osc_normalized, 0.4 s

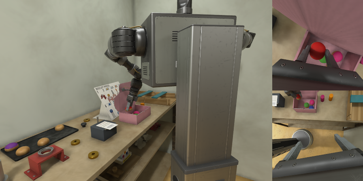R 443 -259 369, 18 38 -91, 91 -43 0, 110. L 518 194 100, 16 29 -94, 86 -50 0, 50. Base. Camera -550 334 440, 97 -18 -18, -19 -98 -3

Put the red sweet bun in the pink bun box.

[0.000, 0.000, 0.000, 0.000, 0.000, 0.000, -1.00, 0.001, 0.008, -0.312, 0.000, 0.000, 0.000, 0.10, 0.000, 0.000, 0.000]
